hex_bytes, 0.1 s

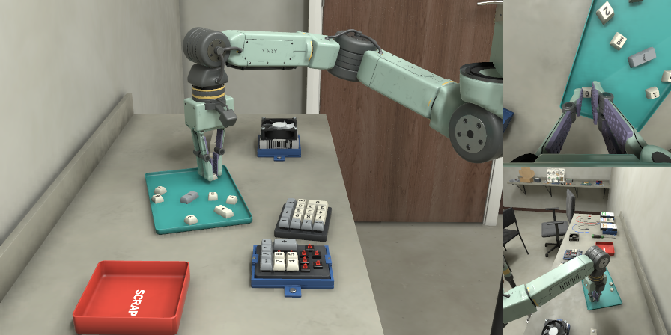R -87 471 1107, 0 100 0, -83 0 -56, 14. Base. Camera 498, 0 39 92, 100 1 0

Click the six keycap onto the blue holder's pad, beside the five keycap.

80C806782800800800EA9800800800
